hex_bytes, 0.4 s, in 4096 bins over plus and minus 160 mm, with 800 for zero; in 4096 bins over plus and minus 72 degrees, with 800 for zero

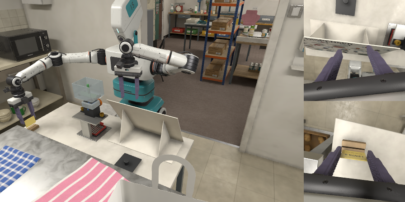R -784 726 1078, 2 100 -1, 38 0 92, 69. L -114 492 949, 0 100 0, -98 0 19, 66. Base. Camera 810, 0 48 88, 100 0 0

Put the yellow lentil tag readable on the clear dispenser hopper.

54B9C04F88067FF96A8A68008008008008008007CA800800800
